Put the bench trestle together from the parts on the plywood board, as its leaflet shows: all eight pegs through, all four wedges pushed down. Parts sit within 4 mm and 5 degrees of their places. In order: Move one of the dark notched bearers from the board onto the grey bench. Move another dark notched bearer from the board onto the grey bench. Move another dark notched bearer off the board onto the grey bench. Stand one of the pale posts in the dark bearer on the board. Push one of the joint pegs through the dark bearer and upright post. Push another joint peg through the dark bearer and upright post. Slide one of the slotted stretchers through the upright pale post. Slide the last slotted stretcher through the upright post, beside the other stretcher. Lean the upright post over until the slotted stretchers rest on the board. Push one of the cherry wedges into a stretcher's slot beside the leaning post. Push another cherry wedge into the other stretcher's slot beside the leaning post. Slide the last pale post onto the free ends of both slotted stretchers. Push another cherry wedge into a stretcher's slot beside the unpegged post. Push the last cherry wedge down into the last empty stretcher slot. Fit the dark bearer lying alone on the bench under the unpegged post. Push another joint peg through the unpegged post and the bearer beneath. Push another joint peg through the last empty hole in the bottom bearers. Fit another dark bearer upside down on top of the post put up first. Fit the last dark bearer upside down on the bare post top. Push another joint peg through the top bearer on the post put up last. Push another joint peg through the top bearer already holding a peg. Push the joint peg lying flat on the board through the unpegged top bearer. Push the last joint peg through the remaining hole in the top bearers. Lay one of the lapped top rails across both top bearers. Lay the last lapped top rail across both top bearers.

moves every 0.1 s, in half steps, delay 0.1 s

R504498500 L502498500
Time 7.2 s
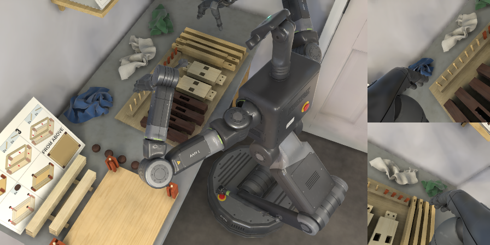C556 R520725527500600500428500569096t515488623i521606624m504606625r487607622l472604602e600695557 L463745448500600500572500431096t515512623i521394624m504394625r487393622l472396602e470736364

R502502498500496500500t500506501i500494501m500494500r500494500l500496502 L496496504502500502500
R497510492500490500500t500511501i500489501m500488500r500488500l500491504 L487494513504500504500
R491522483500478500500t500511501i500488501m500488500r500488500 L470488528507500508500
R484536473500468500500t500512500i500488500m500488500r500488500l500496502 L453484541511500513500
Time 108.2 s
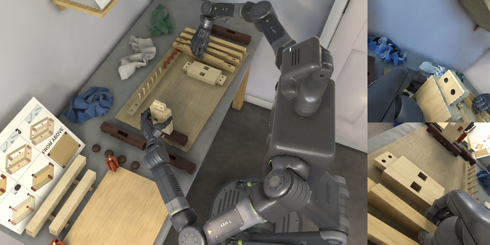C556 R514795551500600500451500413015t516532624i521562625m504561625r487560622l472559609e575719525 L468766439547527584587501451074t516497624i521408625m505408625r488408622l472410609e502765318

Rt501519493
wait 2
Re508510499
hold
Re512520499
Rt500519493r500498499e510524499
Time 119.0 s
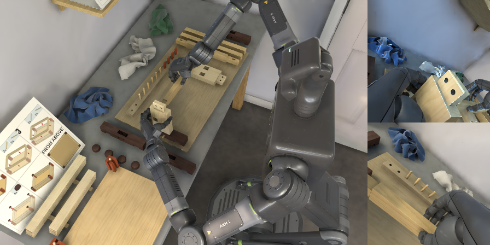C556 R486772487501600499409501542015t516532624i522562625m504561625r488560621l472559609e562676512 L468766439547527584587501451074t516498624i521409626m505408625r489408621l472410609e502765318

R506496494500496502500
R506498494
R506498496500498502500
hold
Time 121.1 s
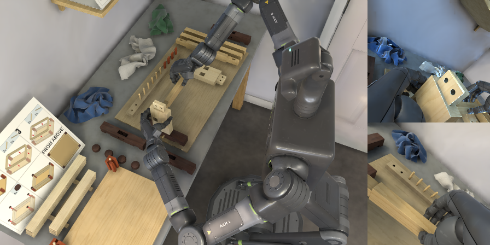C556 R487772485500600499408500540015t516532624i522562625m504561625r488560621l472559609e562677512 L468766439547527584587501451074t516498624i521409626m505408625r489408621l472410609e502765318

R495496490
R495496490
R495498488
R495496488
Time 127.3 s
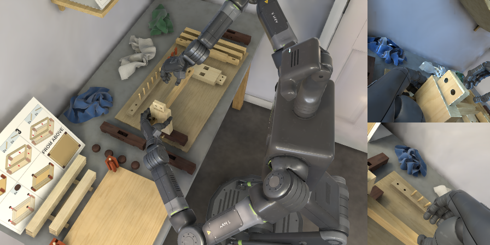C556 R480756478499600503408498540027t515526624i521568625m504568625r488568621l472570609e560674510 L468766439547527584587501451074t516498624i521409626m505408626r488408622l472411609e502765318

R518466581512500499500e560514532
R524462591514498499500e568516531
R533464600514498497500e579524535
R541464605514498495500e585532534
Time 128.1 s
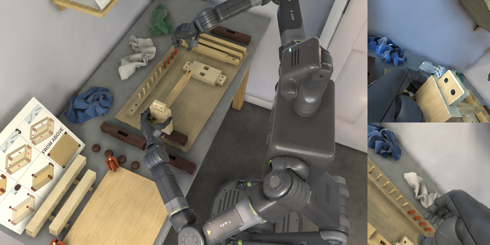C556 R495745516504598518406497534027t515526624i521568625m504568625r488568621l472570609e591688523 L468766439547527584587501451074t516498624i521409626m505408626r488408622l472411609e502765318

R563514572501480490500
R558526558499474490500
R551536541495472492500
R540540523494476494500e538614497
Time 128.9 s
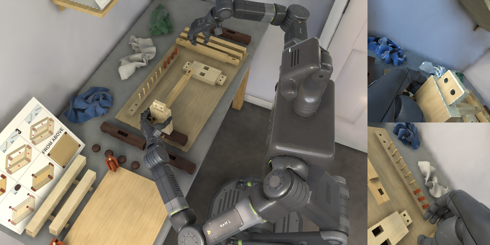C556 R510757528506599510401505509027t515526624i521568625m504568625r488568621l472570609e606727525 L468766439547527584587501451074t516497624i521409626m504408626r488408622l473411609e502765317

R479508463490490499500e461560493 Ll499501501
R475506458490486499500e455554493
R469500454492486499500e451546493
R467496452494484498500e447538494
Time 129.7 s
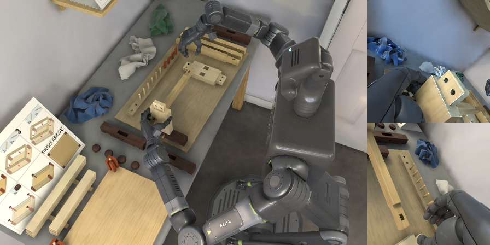C556 R499756512506600503401507490027t515526624i521568625m504568625r488568621l472570609e587743522 L468766439547527584587501451074t516498624i521409626m505408626r488408622l472410609e502765318

R480488469500488500500e466510494
R484488475500492500500
R491492483500494500500
R493494488
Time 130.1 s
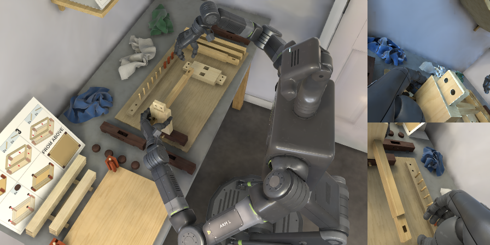C556 R496754507506600504402507483027t515526624i521568625m504568625r488568621l472570609e582744521 L468766439547527584587501451074t516498624i521409626m505408626r488408622l472410609e502765318

hold
hold
hold
R507504510502494500500
R514512525502488500500
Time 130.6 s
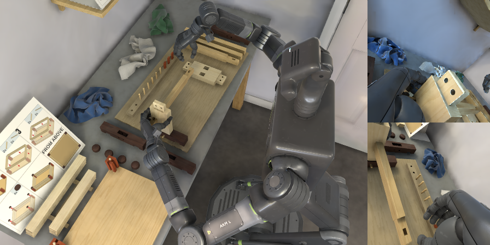C556 R496755507506600504402507482027t515526624i521568625m504568625r488568621l472570609e581744521 L468766439547527584587501451074t516498624i521409626m505408626r488408622l472410609e502765318

R523526549502476498500
R531536566502468496500
R540546585502458494500
R547554597502452494500
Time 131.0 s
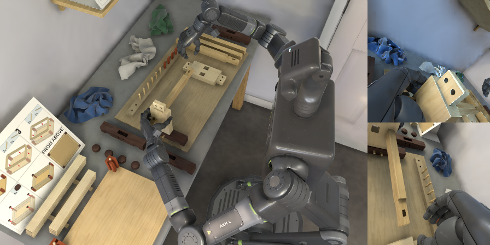C556 R502761519508599507408510462027t515526624i521568625m504568625r488568621l472570609e589743522 L468766439547527584587501451074t516498624i521409626m504408626r488408622l472410609e502765318

R549558603504450494500 Lm500509499r501505500
R549558603504450494500
R547556603504448494500
R547556603504448494500
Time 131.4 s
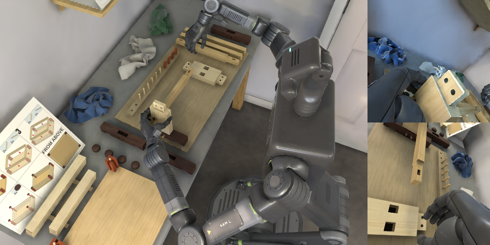C556 R511773540509599510426513434027t515526624i521568625m504568625r488568621l472570609e589742522 L468766439547527584587501451074t516498624i521409626m505408625r488408622l472410609e502765318

R544552593504452494500
R539544580504460496500
R528532558504470496500
R519520539504480496500
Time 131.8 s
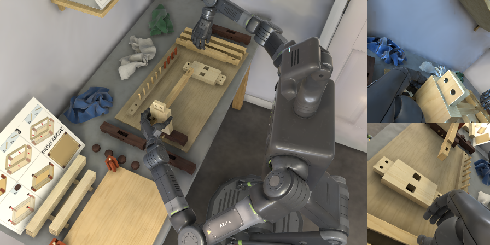C556 R519782556508599513446515417027t515526624i521568625m504568625r488568621l472570609e582741522 L468766439547527584587501451074t516498624i521409626m505408625r488408621l472410609e502765317

R509508517504488498500
hold
hold
hold
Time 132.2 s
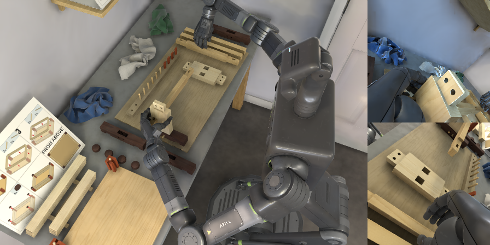C556 R520784560508598515452517414027t515526624i521568625m504568625r488568621l472570609e578739522 L468766439547527584587501451074t516498624i521409626m505408625r488408621l472410609e502765317

R498504500
R498510500
R498520498
R498526498
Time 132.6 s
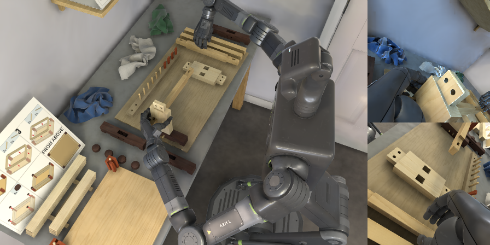C556 R520786560508598516452518414027t515526624i521568625m504568625r488568621l472570609e578740522 L468766439547527584587501451074t516498624i521409626m505408625r488408621l472410609e502765317

R498532498
R498534498
R500530498
R500522498
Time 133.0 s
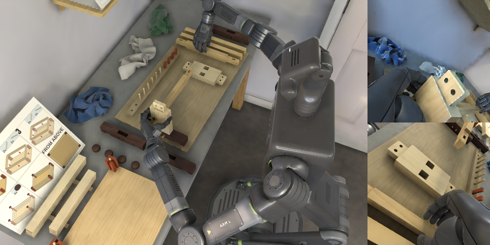C556 R520793560508598516452517414027t515526624i521568625m504568625r488568621l472570609e577742521 L468766439547527584587501451074t516498624i521409626m505408625r488408621l472410609e502765317

R500514498
R500508498 Lt495467497l501501500
hold
R502500498
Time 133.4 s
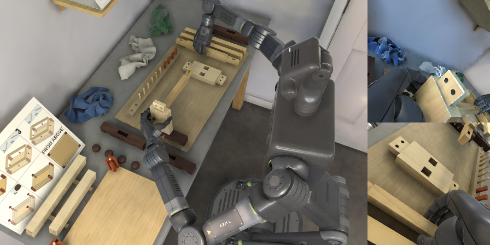C556 R520795560508598516452518414027t515526624i521568625m504568625r488568621l472570609e576743521 L468766439547527584587501451074t516498624i521409626m505408625r488408621l473411609e502765317

hold
hold
R500496498
hold
hold
R500496498
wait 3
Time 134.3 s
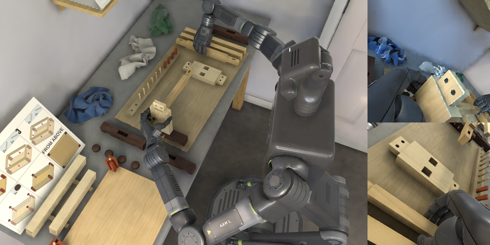C556 R520795560508598516452518414027t515526624i521568625m504568625r488568621l472570609e577743521 L468766439547527584587501451074t516498624i521409626m505408625r488408621l473411609e502765317

Rt500505500i500495500m500495500r499496500l500494500
Lt496467496l499501500
Rt500505500i500495500m500495500r500496500l501494500
Rt500504500i500495500m500494500r500496500l501494500
Rt500503499i500498499m500498499r500494500
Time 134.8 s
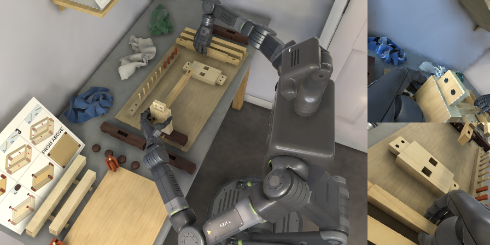C556 R520795560508598516452518414018t515530625i521563626m504563626r487563621l473563610e577743521 L468766439547527584587501451074t516498624i521409626m505408625r488408621l472412609e502765317

Rt501510497i500495498m501498498
R500498498t502518494i500493498m501497498
Rt502520493i500492497m500496498
Ri500491497m500495498r501496499
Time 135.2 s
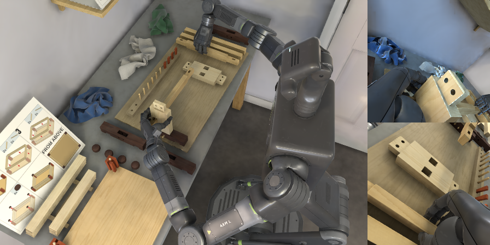C556 R520795560508598516452517414016t516532624i521562625m504563625r487561622l473560610e576743521 L468766439547527584587501451074t516498624i521409626m505408625r488408621l472412609e502765317

Ri499490497m500494498
Rt501518494
hold
Ri500490497
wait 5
R500492498
R500482498
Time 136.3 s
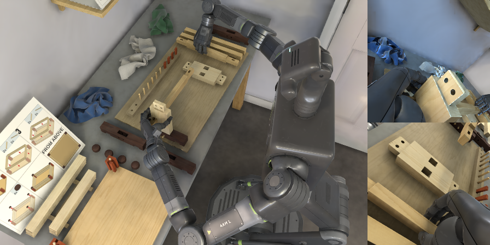C556 R519795560508598516452517414015t516532624i521562625m504562625r488561622l473560610e576743521 L468766439547527584587501451074t516498624i521409626m505408625r488408621l472412609e502765317

R500464498
R502448498500500500500
R505434490500496500500
R510426477500490500500
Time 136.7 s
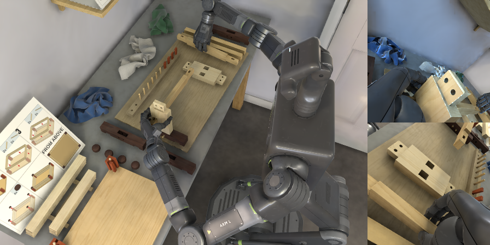C556 R520788560508598516452518414015t516532624i521563625m504562625r488560622l473560610e578741522 L468766439547527584587501451074t516498624i521409626m505408625r488408621l472412609e502765317

R521422458500480500500t499518494m500495498r500496498e543476513
R532422442500470498500e563456518
R541422423498460498500e573446517
R544426409498454498500
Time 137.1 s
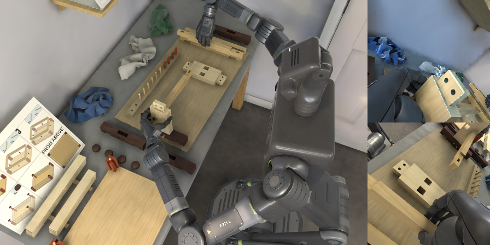C556 R524774552506598518466518408015t516532624i521563625m504562625r487560621l473560610e589733525 L468766439547527584587501451074t516498624i521409626m505408625r488408621l472412609e502765317

R534438404498450500500e551454509
R522452404498446500500e528464506
R504470406498444498500e502486502
R489484404498442498500e478502501
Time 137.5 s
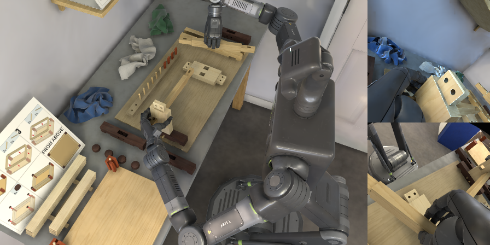C556 R530763534500598518499518402015t516532624i521563625m504562625r487560621l473560610e596726526 L468766439547527584587501451074t516497624i521408626m505408625r488408621l472412609e502765317

R480492405498440500500e464508500
R478496405498440500500e456510499
R474498408498440500500e448508498
R468502408498440498500e438504496
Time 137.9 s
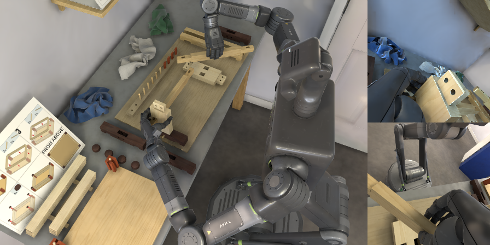C556 R526762515493598517538518409015t516532624i521563625m504562625r487560621l473560610e588728526 L468766439547527584587501451074t516497624i521409626m505408625r488408621l472412609e502765317

R454506411500440500500e421502493
R440512416500440500500e405500486
R425520423500442500500t498517494e394496479
R415526432498446500500e388494470
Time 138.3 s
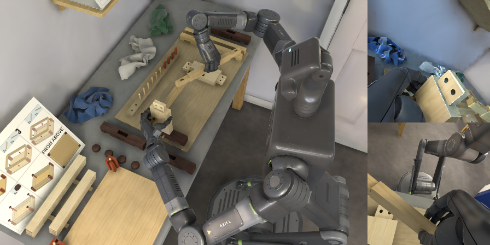C556 R517764498488598513572518432015t516532624i521563625m504562625r487560621l473560610e570728523 L468766439547527584587501451074t516497624i521409626m505408625r488408621l472412609e502765318

R417528435498456500500e398490467
R430526441500466500500e416486468
R451520451500480502500e438480474
R467516462500490502500e459482481
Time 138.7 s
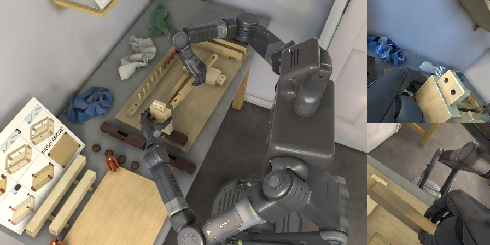C556 R501770486485599508588517455015t516532624i521563625m504562625r487560621l473560610e553725517 L468766439547527584587501451074t516498624i521409626m505408625r488408621l472412609e502765318

R482510475e477486490
R491504483e483488493
R497500490
hold
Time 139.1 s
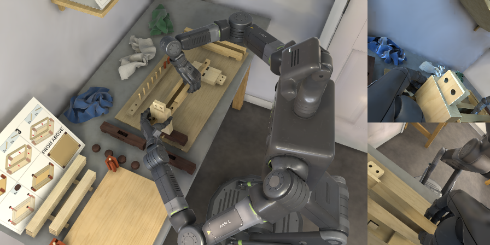C556 R497772482485598508589517457015t516532624i521563625m504562625r487560621l473560610e550723516 L468766439547527584587501451074t516498624i521409626m505408625r488408621l472412609e502765318

hold
hold
R500498498500498498500
Re496492498
R500498496500498496500
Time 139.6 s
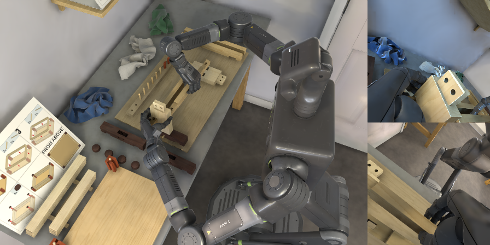C556 R497772481485599507589517458015t516532624i521563625m504562625r487560621l473560610e549723515 L468766439547527584587501451074t516498624i521409626m505408625r488408621l472412609e502765318

R500498496500498494500t497517494i500489496m501496499e492484497
R500500496497498492500e488486495
R498498496497498492500
Re490488495
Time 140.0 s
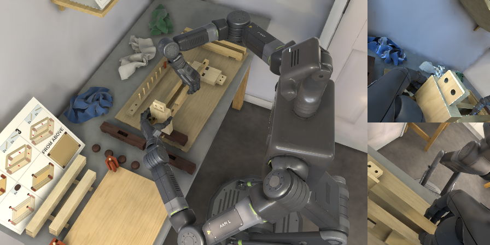C556 R497773481489599506590513459015t515532624i521562625m504562625r487561621l473560610e547721514 L468766439547527584587501451074t516498624i521409626m505408625r488408621l472412609e501765318

R500498496500498496500
hold
hold
hold
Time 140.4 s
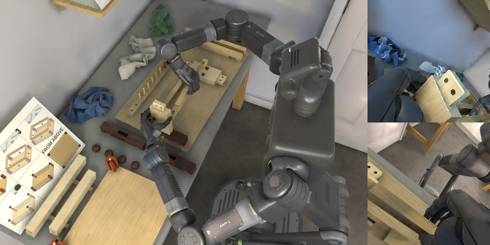C556 R497773481492599506591510459015t515532624i522562625m504562626r487561621l473560610e546719514 L468766439547527584587501451074t516498624i521409626m505408625r488408621l472412609e502765318

R500496500e502488502
R498496502e498484500
R494496502498500502500e498484500
R494496500e500488500
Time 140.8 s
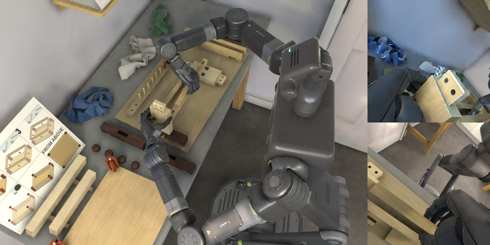C556 R497773481491599505591510460015t515532624i522562625m504562626r487561622l473560610e546717514 L468766439547527584587501451074t516498624i521409626m505408625r488408621l472412609e501765318

R494496502498500502500e500490500
R496496500
R498496500
hold
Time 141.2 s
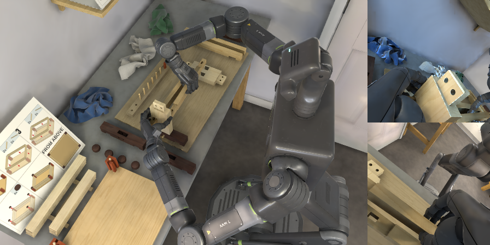C556 R495772481490599504591511459015t515532624i522562625m504562626r487561621l473560610e546716514 L468766439547527584587501451074t516498624i521409626m505408625r488408621l472412609e501765318

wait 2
Rt499517495i499490497r501495498
hold
R502498496
hold
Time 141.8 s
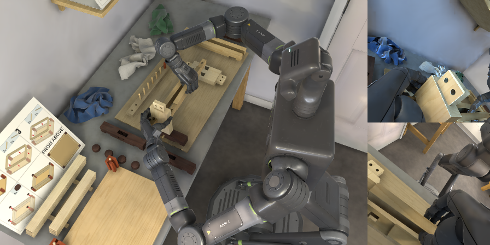C556 R495772481490599504591511459015t515532624i521562625m504562626r488560621l473560610e546716514 L468766439547527584587501451074t516498624i521409626m505408625r488408621l472412609e501765318

R500498494
R497496492
R495496490
R497496490
